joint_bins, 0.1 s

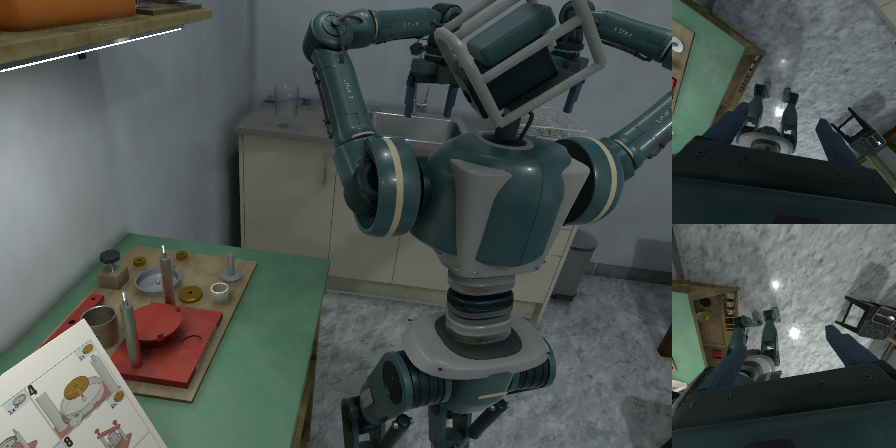R joints 7 134 28 109 -36 101 -147, 292 -298 1291, 0 0 -100, 0 -100 0, 110. L joints 135 13 -95 89 -46 96 -103, 351 -7 1259, 0 0 -100, 1 -100 0, 95. Torso joints 428. Base. Camera -639 503 1533, 84 -26 -49, -25 -97 8

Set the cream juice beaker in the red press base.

128 128 128 128 128 128 128 255 127 141 126 143 126 125 135 140 128 128 128 128
